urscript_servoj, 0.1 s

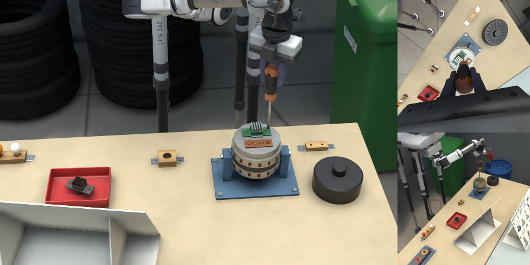R joints 44 116 -70 100 120 -103 99, 665 105 323, 0 0 -100, 56 83 0, 31. Torso joints 656. Base. Camera 1876 -158 1261, -74 5 -67, 8 100 0
servoj([0.7645, 2.0306, -1.2149, 1.7515, 2.1023, -1.8026, 1.7344])
rq_move(183)
set_torso([0.656])
set_base([0.000, 0.000, 0.0000])

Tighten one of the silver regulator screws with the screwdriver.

servoj([0.7843, 2.0242, -1.2134, 1.7747, 2.0961, -1.7832, 2.2653])
rq_move(204)
